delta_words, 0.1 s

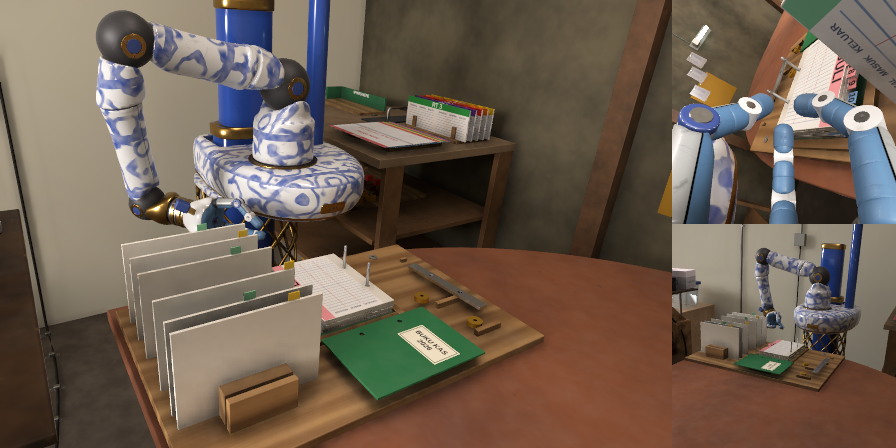R -135 406 895, 94 7 -34, -10 99 -7, 21, tips 0 -18 146, 15 9 146, -17 9 147. Base. Camera 524, 2 39 92, 100 -6 0

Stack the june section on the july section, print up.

R left 13 up 60 near 3 tipnear 3 cw 1 tipleft 3 close 1t500500500i500501500m501500500 B500500500
